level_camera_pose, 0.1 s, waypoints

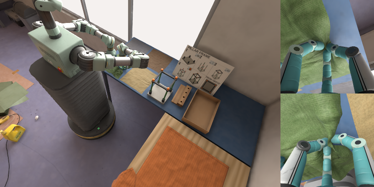R -91 1062 950, 0 100 0, -10 0 -99, 6, tips 0 -3 144, 15 9 144, -11 6 144. L -206 1061 1035, 0 100 0, -81 0 59, 7, tips 0 7 145, 14 -8 144, -9 -6 144. Base. Camera 1875, 6 85 53, 100 -7 0
R477765488500600500490500401006t500500500i500500500m500500500 L449765509500600500419500559007t500500500i500500500m500500500 B500500500

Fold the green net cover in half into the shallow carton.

R477762488501600500490500401000t500501499i497498499m503499499 L449762509500600500419500559000t500497499i499501500m504503498
